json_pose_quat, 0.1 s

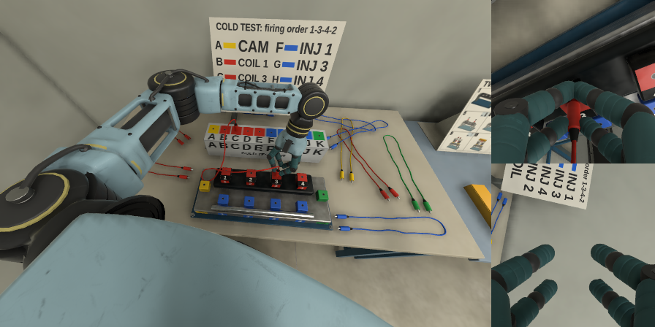R 509 -290 1238, 70 69 -21, 8 21 97, 30, tips 19 -23 131, 19 23 131, -19 23 131, -19 -23 131. L 406 38 932, -31 5 -95, -17 -99 0, 0, tips 19 5 129, 19 -4 130, -19 -10 130, -19 12 130. Base. Head 25 58. Camera 113 27 1389, 48 22 -85, 42 -91 0
{"right": {"position": [0.509, -0.290, 1.238], "rotation": [0.269, 0.267, 0.730, 0.569], "gripper": 0.030, "thumb": [0.019, -0.023, 0.131], "index": [0.019, 0.023, 0.131], "middle": [-0.019, 0.023, 0.131], "ring": [-0.019, -0.023, 0.131]}, "left": {"position": [0.406, 0.038, 0.932], "rotation": [0.012, -0.984, 0.085, 0.159], "gripper": 0.000, "thumb": [0.019, 0.005, 0.129], "index": [0.019, -0.004, 0.130], "middle": [-0.019, -0.010, 0.130], "ring": [-0.019, 0.012, 0.130]}, "base": [0.000, 0.000, 0.000], "head": [0.430, 1.013]}

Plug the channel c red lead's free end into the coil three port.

{"right": {"position": [0.510, -0.290, 1.237], "thumb": [0.019, -0.023, 0.130]}, "left": {"position": [0.406, 0.039, 0.935], "rotation": [0.014, -0.984, 0.080, 0.156], "thumb": [0.019, -0.020, 0.113], "index": [0.019, 0.033, 0.098], "middle": [-0.019, 0.029, 0.100], "ring": [-0.019, -0.027, 0.101]}}
